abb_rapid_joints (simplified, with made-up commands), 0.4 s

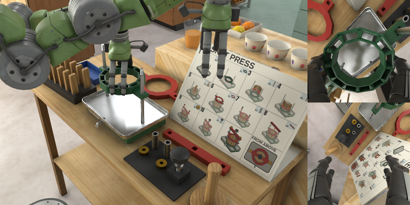R joints 15 21 83 13 112 158 46, 571 -330 344, 0 1 -100, 64 77 1, 126, tips 18 -74 147, 18 74 147, -18 74 147, -18 -74 147. L joints -31 -10 75 39 48 -132 130, 465 -31 164, 0 0 -100, -62 -78 0, 126, tips 19 81 141, 18 -81 141, -18 -80 141, -18 80 141. Torso joints 750. Base. Camera 31 -854 728, 46 67 -58, 83 -56 1
T_ROB_R: MoveAbsJ [15.3,21.1,82.7,12.7,111.9,157.7,46.1], v10, fine, tool0;
T_ROB_R: g_MoveTo 126.1;
T_ROB_R: Set_thumb [18.4,-73.8,146.7];
T_ROB_R: Set_index [18.4,73.7,146.7];
T_ROB_R: Set_middle [-18.4,73.7,146.7];
T_ROB_R: Set_ring [-18.4,-73.7,146.7];
T_ROB_L: MoveAbsJ [-30.8,-9.6,75.4,39.0,48.1,-132.0,130.5], v10, fine, tool0;
T_ROB_L: g_MoveTo 126.1;
T_ROB_L: Set_thumb [18.5,80.8,141.0];
T_ROB_L: Set_index [18.4,-80.5,140.7];
T_ROB_L: Set_middle [-18.4,-79.8,141.2];
T_ROB_L: Set_ring [-18.4,80.1,141.1];
Set_torso [749.5];
Set_base [0.0,0.0,0.0];

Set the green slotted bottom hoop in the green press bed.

T_ROB_R: Set_middle [-18.4,73.6,146.7];
T_ROB_L: MoveAbsJ [-30.9,-8.3,64.2,40.9,39.9,-118.6,122.3], v200, fine, tool0;
T_ROB_L: Set_thumb [16.7,45.9,149.0];
T_ROB_L: Set_index [20.4,-27.5,148.8];
T_ROB_L: Set_middle [-16.4,-30.7,149.2];
T_ROB_L: Set_ring [-16.9,27.1,149.0];
Set_base [0.1,-0.1,0.0];
